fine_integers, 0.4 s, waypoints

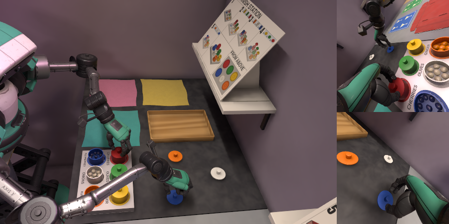R 698 -220 832, 0 0 -100, 99 11 0, 36, tips 15 21 125, 24 73 125, 7 72 125, -10 40 66, -22 39 59. L 488 -41 858, 1 1 -100, -82 57 0, 32, tips 15 -23 124, 24 -70 125, 6 -70 125, -10 -40 64, -21 -39 58. Base. Camera 520 -800 1694, 15 76 -64, 99 -12 10
69782,-22048,83151,20978,23373,28,3612,1476,2134,12478,2359,7257,12530,654,7235,12532,-977,4022,6585,-2150,3909,5947,48759,-4082,85842,-14542,27734,52,3200,1504,-2280,12422,2372,-6980,12481,609,-6980,12490,-980,-3971,6444,-2141,-3928,5833,0,0,0

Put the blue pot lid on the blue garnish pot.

69780,-22041,83136,20978,23375,26,3609,1465,2147,12477,2356,7262,12527,651,7192,12504,-980,4023,6587,-2114,3917,5922,48798,-4083,86710,-14542,27734,52,3358,1506,-2186,12423,2372,-7144,12481,609,-7189,12491,-986,-4008,6538,-2148,-3871,5954,-22,-3,0
